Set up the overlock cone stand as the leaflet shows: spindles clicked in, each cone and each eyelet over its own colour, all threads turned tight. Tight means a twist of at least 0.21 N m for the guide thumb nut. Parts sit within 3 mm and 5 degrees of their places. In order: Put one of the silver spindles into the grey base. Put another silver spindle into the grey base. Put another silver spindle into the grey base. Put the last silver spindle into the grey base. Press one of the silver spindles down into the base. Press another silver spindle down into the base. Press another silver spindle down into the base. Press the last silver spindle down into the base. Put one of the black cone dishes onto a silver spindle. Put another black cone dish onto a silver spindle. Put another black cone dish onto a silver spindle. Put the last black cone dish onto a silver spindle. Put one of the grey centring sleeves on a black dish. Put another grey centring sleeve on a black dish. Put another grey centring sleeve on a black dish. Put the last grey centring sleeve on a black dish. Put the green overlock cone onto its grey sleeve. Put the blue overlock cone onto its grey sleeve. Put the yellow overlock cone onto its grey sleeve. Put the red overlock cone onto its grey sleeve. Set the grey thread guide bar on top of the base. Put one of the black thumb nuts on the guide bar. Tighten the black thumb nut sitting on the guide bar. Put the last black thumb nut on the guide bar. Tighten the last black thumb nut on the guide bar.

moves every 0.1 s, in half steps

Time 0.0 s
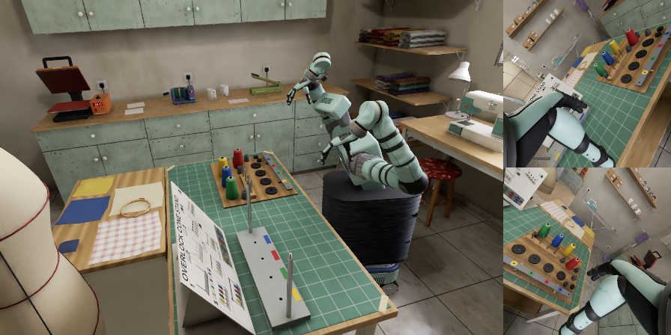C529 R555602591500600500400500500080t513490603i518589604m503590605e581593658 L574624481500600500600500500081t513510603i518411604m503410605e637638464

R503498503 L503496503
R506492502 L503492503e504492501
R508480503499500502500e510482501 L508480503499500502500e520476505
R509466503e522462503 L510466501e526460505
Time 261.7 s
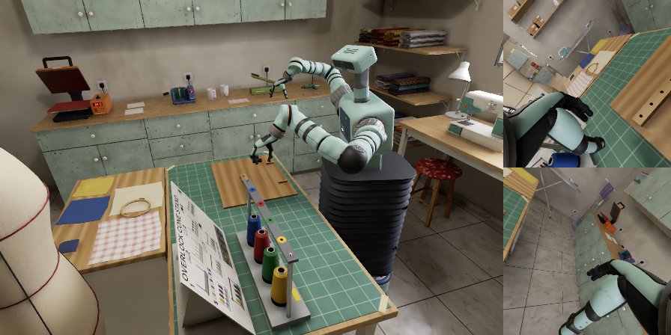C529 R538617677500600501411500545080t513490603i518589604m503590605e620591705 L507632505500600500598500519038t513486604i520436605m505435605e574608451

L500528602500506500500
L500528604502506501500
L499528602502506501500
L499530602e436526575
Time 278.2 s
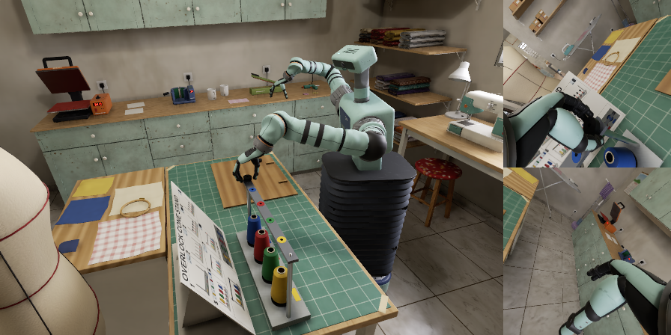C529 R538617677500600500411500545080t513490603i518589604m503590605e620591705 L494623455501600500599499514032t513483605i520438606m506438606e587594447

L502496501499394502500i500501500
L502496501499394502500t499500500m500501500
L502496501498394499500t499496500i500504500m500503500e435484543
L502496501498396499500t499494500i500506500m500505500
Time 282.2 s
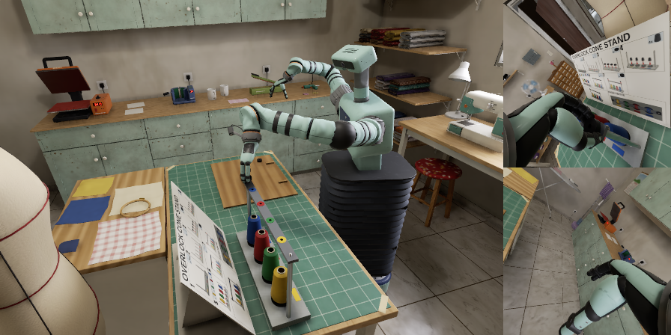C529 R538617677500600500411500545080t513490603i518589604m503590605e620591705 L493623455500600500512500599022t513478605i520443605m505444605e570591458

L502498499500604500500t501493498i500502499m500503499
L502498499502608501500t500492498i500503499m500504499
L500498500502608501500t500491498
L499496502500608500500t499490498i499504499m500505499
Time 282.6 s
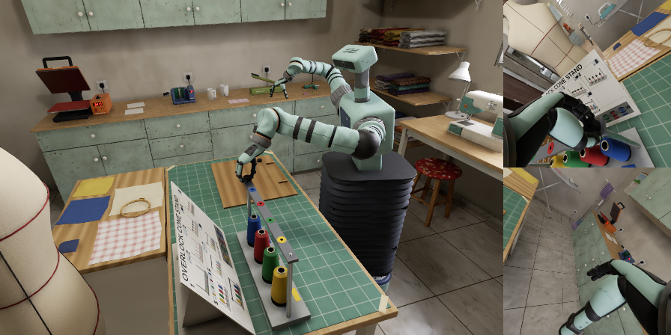C529 R538617676500600500411500545080t513490603i518589604m503590605e620591705 L493623455501600500585500553021t513477604i520443605m505444605e584594449

L501496502502608501500
L501498502502608501500
L501496502500608500500i500504499
L501496502500608500500
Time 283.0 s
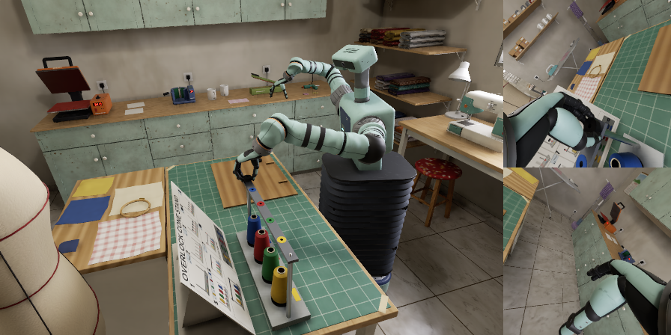C529 R538617676500600501411500545080t513490603i518589604m503590605e620591705 L493623455501600499597499475021t512477604i520443605m505444605e585597447

L501496502500610500500
L503496503500602500500t500492498i500503500m500503499
L505496504500556500500t500497500i500501500m500501500
L505496504500502500500t500501500i500499500m500499500
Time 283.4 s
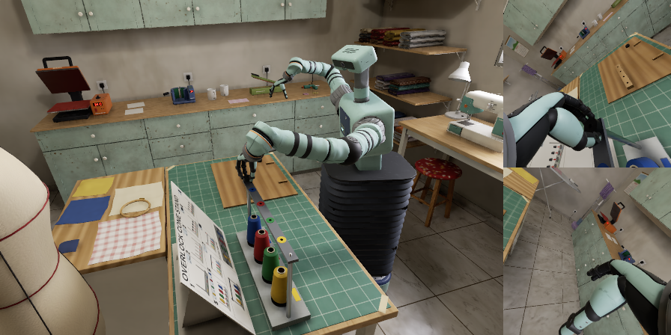C529 R537617676500600501411500545080t513490603i518589604m503590605e620591705 L493623455500600500561501421022t513478605i520444605m505445605e572601454

L506496502498448499500i500498500m500498500e544486472
L504496499498412499500t500501500i500497500m500497500
L504498501500398500500t500502500i500497500m500497500
L501498502500394500500t500503500i500497500m500496500
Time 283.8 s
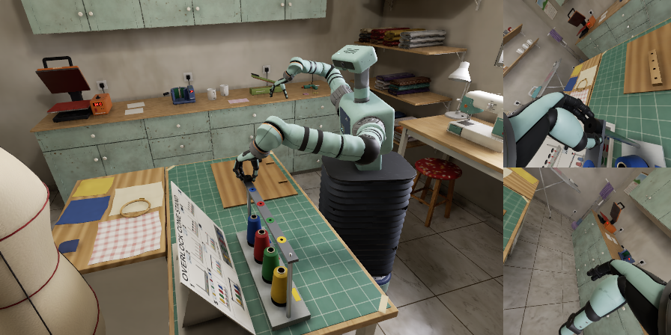C529 R538617676500600501411500545080t513490603i518589604m503590605e620591705 L493622455500600500590499456026t512480605i520441605m505442605e585597447

L501498502500396500500i500499500
L499496502499396502500t500502500
L500496500499394502500
L502496499499394502500i500499500
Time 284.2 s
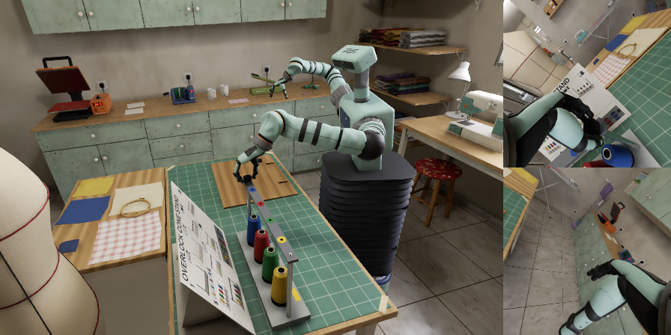C529 R538617677500600501411500545080t513490603i518589604m503590605e620591705 L493623455501600500590500543031t512483605i520440605m505439605e585594448

L502496499500396500500m501499500
L502496501500396500500t501495500i500502500m501503500
L502498501498394499500t501493500i500504500m501505500e428482553
L502496499498402499500i500504500m500505500
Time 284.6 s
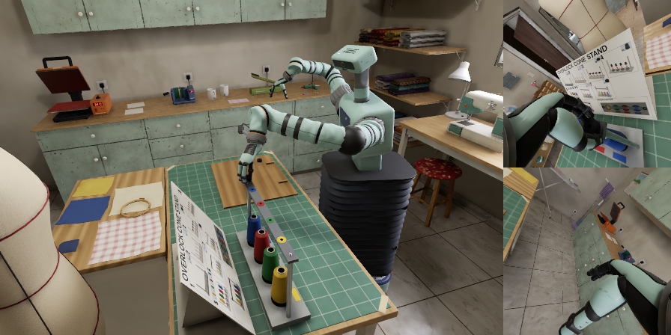C529 R538617676500600501411500545080t513490603i518589604m503590605e620591705 L493623455499600501532499595026t513479605i520441605m506441605e572592456

L502492499498438499500t500499500i500504501m500505500
L502494501499486498500t501496499i499500500m500501499
L504498499499542498500t501492498i499501499m500503498
L504498499500586500500t501488497i499503499m500505498
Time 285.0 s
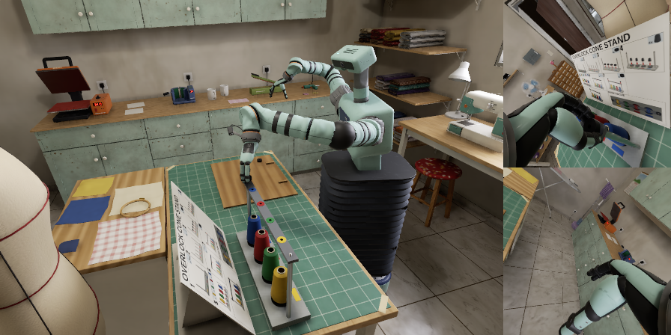C529 R537617677500600500411500545080t513490603i518589604m503590605e620591705 L493623455500600500512500599023t512478605i520443606m506442606e570591458

L504498499500604500500i500504499
L504496499500610500500i500504499m500506498
L502496499501610498500i500504499
L502496499502610501500t498490497
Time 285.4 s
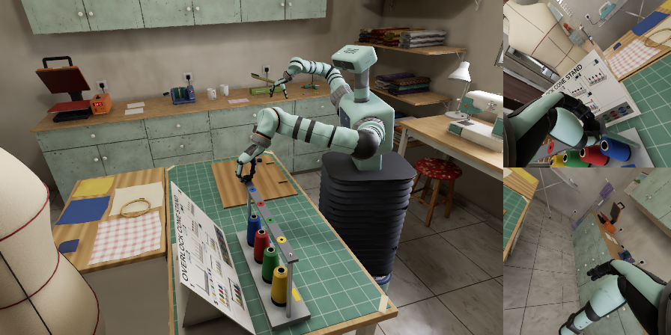C529 R538617677500600500411500545080t513490603i518589604m503590605e620591705 L493623455501600499584500554020t514476605i520444605m506443605e583594449

L502496501502610501500
L502496499502608501500
L502496499502608501500
L502496501502608501500
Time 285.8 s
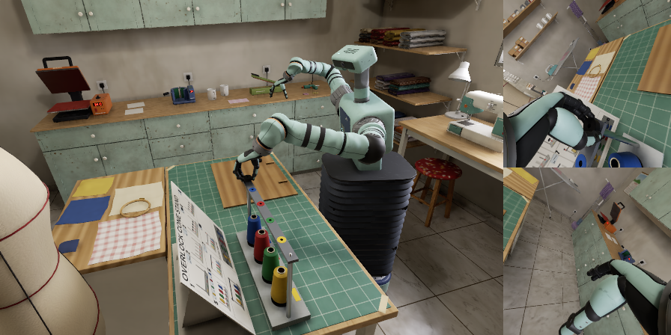C529 R538617677500600500411500545080t513490603i518589604m503590605e620591705 L494623455501600499597499474020t514476604i520444605m506443605e586597447

L502496501502608501500
L502496501502600501500t498493498i500502499m500505498
L501496502502558501500t499498500i500501500m500502500
L501496502500504500500t500501500i500499500m500499500e497494503
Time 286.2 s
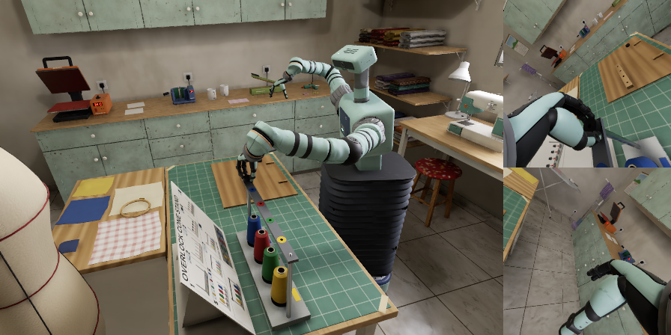C529 R537617676500600501411500545080t513490603i518589604m503590605e620591705 L493623455500600500561500421021t514477605i520444605m506443605e572601453

L504496501500450500500t500501500i500498500m500498500
L504496501500412500500t499501500i500497500m500497500
L504496501500398500500t500501500i500497500m500497500
L502496501499396502500t500503500i500497500m500497500
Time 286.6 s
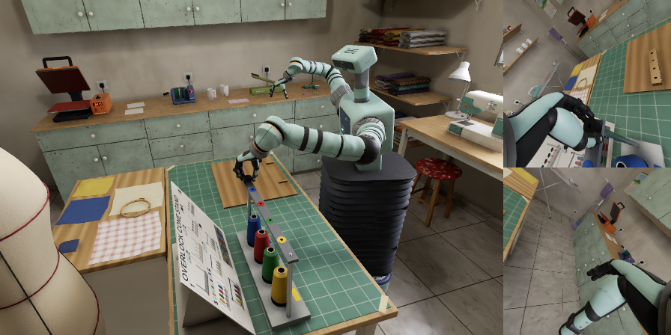C529 R538617676500600501411500545080t513490603i518589604m503590605e620591705 L494623455501600499594499466026t514479605i520441605m506440605e585597447

L499496502499396502500m500498500
L499496502501396502500
L500496500501394502500t499502500
L501498498500394500500
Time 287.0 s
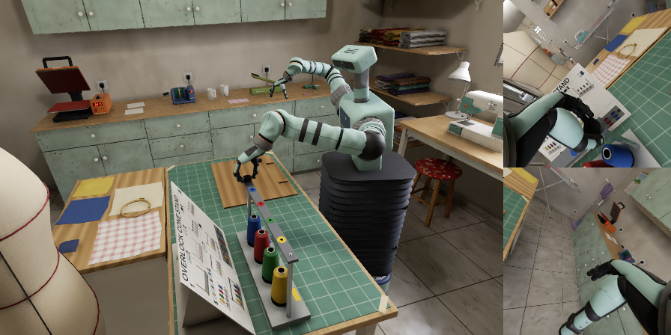C529 R538617677500600500411500545080t513490603i518589604m503590605e620591705 L493623455500600500590500543031t513482605i520439605m506438605e585594448

L501496498500394500500
L502496501500394500500t500496500i500502501m499503500
L502496501498396499500t500494500i500504501m499505500e430482552
L502496499496402499500t500494500i500504500m500505500
